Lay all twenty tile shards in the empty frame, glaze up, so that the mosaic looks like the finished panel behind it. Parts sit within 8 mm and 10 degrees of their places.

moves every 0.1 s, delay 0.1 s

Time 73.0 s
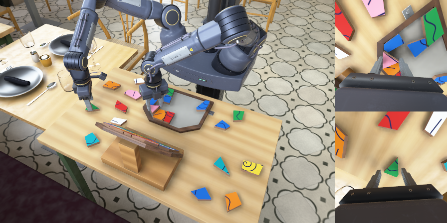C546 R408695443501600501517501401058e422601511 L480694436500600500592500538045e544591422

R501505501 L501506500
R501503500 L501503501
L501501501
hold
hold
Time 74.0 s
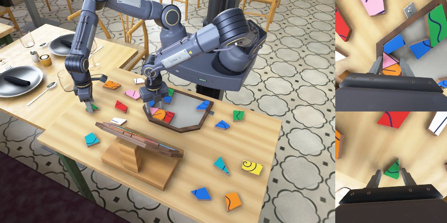C546 R408698443500600500517500402054e421602511 L480697435500600500592500538050e543593422

R501499501500500500460
R501498501500500500490
R501493501500500500490 L501493501
R502487500500500500490 L502486500
R505480500500501500500 L504478498
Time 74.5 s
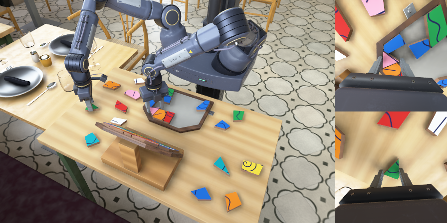C546 R407697443500600500517500401045e421601511 L480695435500600500592500538050e543592422

R511478501500504500500 L508475493500499500500
R525481502500510500500 L517478482500498500500
R541487503500516500500 L527485471500497500500
R555493503500521500500e513481497 L536493460500496500500
R564497504500525500500 L541497452500495500500
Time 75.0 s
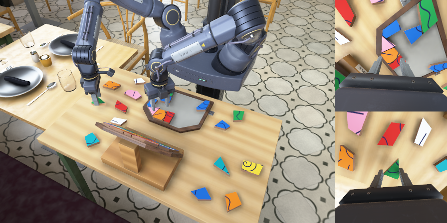C546 R417689444500600500504500400045e426593512 L486686428500600500591500541050e553586421

R566499504500526500500 L542500450500495500500
R568499504500527500500 L542500448500495500500
R568499504500527499500 L541499447500495500500
R568499505500527499500 L540499446500495500500
R568499505500527500500 L539499445500495500500e528511490
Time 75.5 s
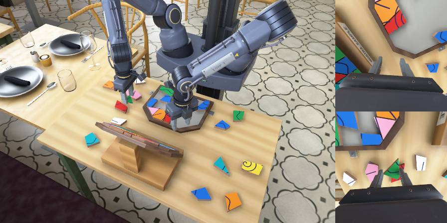C546 R451688445500600500460500409045e436582506 L507685402499600500587500548050e572585416

R568499505500527500500 L537500445500495500500
R567499504500527500500 L535500445499495499500
R567499504500527499500e532494473 L534500444499495499500
R567499505500527499500 L532499443499495500500
R566499505500527499500 L530499446500495500500
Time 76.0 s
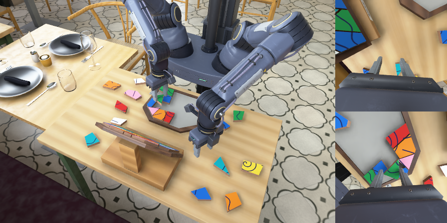C546 R489688446500600500419500441045e452576492 L527685369500600501582500557050e584591411

R566500505500527500500 L527499451499496500500
R563501504500526500500 L522500458499496500500
R557503504500523500500 L516499468499497500500
R549505504500520499500 L511499477
R536505503500515499500 L506499487499499500500
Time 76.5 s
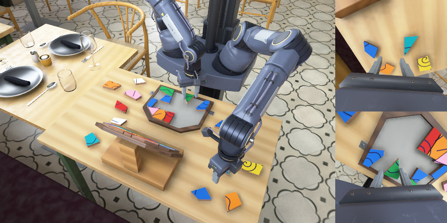C546 R521689448499600500402499482045e476574480 L538685347499600500578500562050e585601406

R525504502500511500500 L502499495
R515502502500506500500 L500498499
R508501502499503500500
hold
hold
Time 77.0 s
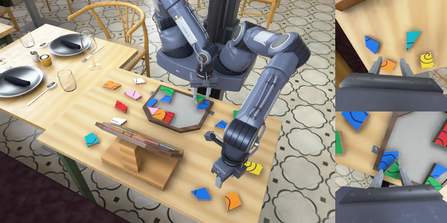C546 R532691448500600500400500496045e487575476 L539685344499600500578501563050e584604405

hold
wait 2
R498499501 L499499502
R498500502 L498499502
R498500502
hold
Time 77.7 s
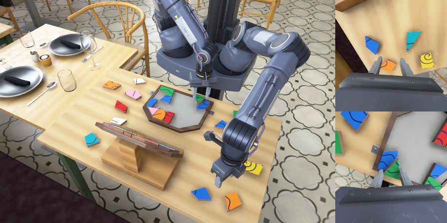C546 R531691448500600500400500496045e487574477 L539685344499600500578501563050e584604405

hold
R500502501500501500500
R500505501e498505495
R500507501
R500507501
R500506501
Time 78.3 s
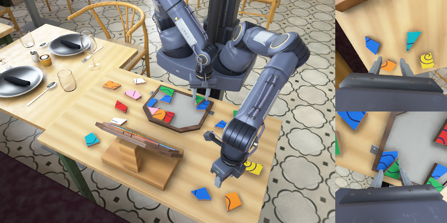C546 R531693448499600500400499497045e487576475 L539685344499600500578501563050e584604405

R500504501
hold
hold
hold
R499499501500500499520 L500499502500500500509
hold
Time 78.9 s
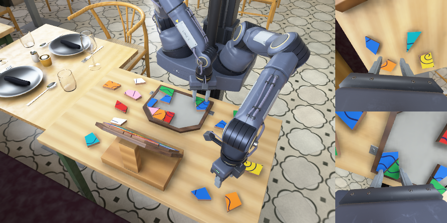C546 R531695448499600500400499497045e488577474 L539685344499600500578501563050e584604405

hold
hold
hold
hold
R500497501 L496500500
R500493501 L491502499
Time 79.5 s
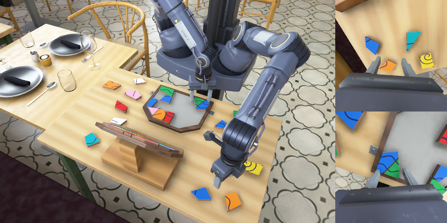C546 R531695448500600500400500497065e487577474 L539685344499600500578501563059e584604405

R498489501500501500500 L481507497
R493486500500502500500 L468513495
R482486498500504500500 L462516494
R467489494500507500500 L466515494
R453494492500511500500 L476510496
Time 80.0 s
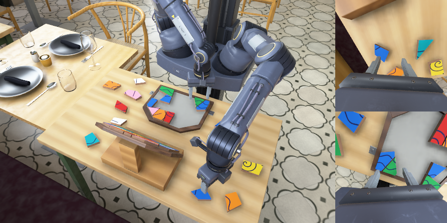C546 R529690448500600500400500499065e483574478 L529690342499600500578500563059e573611403

R442497489500514500500 L486506498
R436499488500515500500 L494502500
R435499486500515501500 L498500501
R434500485500515501500
R435500484500516500500 L500499501
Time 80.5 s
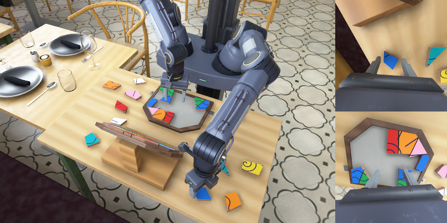C546 R498688442500600500403500523065e467573486 L520694340499600500578500563059e566617402

R435500483500516500500
R435499482500516501500e472512506
R437500480500515501500e475515502
R439502479500515500500
R445505479499513500500
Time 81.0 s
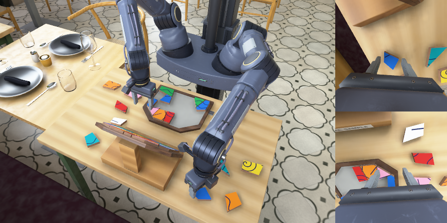C546 R465688433500600501413500550065e452578490 L520694340499600500578501563059e566617402

R454509480499511501500
R464511481500509501500
R475510484500507500500
R484507489499505500500
R492503495499503501500
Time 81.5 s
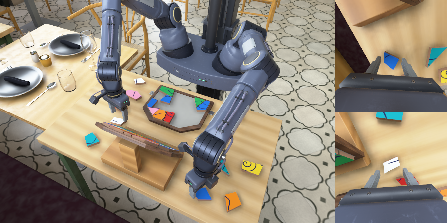C546 R442693422501600501424500565065e446588485 L520694340499600500578501563059e566617402

R498501498
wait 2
R500499501
hold
L501501501
L501504501
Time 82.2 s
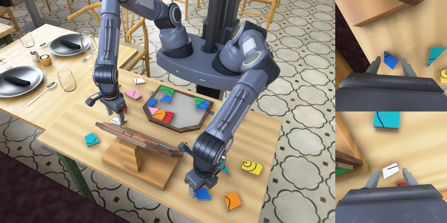C546 R440694421500600500426500567065e445589484 L520694340499600500578501563059e566617402

L501507501
L500509501
L500508501
L501506501
L501503501
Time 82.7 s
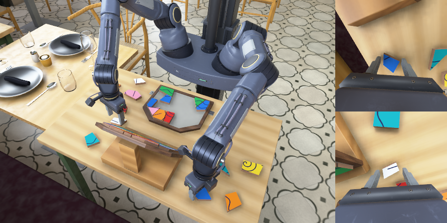C546 R440694421500600500426500567065e445589484 L520698340499600500578500563059e565619402

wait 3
L500499502500500500460
L500499502500500500460
L500499501500500500460
hold
L500499501500500500460
